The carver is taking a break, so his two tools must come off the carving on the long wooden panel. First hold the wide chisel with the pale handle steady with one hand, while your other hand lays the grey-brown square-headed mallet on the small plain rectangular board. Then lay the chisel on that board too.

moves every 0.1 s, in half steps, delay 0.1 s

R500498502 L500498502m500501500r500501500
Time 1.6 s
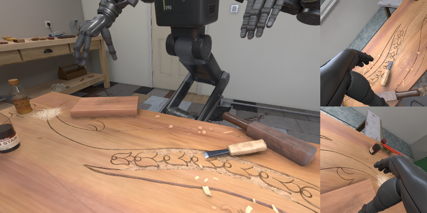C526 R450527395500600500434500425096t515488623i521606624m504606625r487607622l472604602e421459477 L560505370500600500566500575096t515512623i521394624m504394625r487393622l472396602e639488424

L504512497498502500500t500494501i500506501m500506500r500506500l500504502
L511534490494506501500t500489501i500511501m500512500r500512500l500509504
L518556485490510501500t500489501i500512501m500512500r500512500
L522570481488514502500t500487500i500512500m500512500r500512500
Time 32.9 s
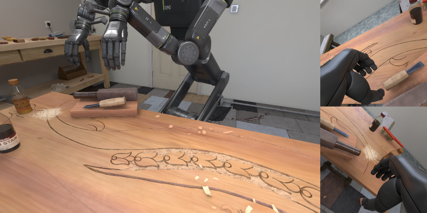C526 R411540450500600500472500404056t515511624i521582625m504583626r488583622l473585610e405472549 L460532399498600500505500600045t515483624i521423625m504423625r488423621l472421609e526529434

done
